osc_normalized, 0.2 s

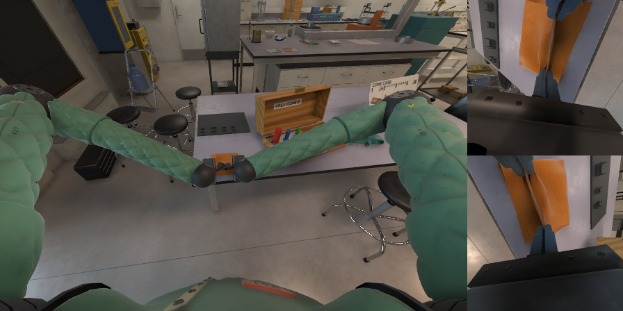R 637 -4 30, 68 19 -71, 71 7 70, 3. L 619 97 31, 70 -6 -71, -71 -6 -70, 2. Base. Head 0 46. Camera 144 1 623, 69 0 -72, 0 -100 0

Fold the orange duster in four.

[0.001, -0.001, -0.008, 0.000, 0.000, 0.000, 0.99, -0.006, -0.007, -0.006, 0.000, 0.000, 0.000, 1.00, 0.000, 0.000, 0.000, 0.000, 0.000]
